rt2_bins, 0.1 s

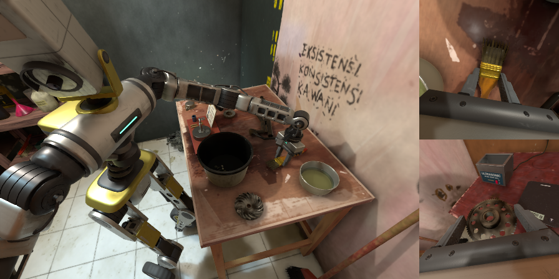R 477 -556 967, 81 -25 -53, -33 -94 -6, 100. L 542 313 802, -15 -14 -98, -68 73 0, 40. Base. Camera 479 -292 1474, -30 66 -69, 94 33 -9

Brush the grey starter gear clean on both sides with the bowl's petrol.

0 131 145 130 148 123 136 46 132 127 138 129 122 125 186 128 128 128
